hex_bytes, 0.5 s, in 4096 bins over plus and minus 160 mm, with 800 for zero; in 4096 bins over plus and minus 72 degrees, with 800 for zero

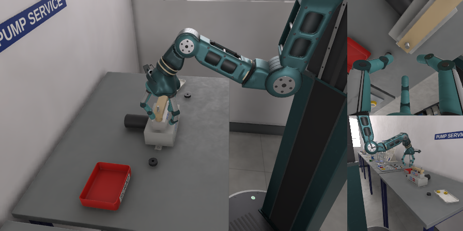R -44 538 687, 0 100 0, 100 0 7, 58, tips 0 -37 153, 32 19 153, -32 19 152. Base. Camera 687, -2 62 78, 100 3 0

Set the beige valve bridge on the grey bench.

BF17FE76A8037FA9289AA800800800800800800800800800800800800
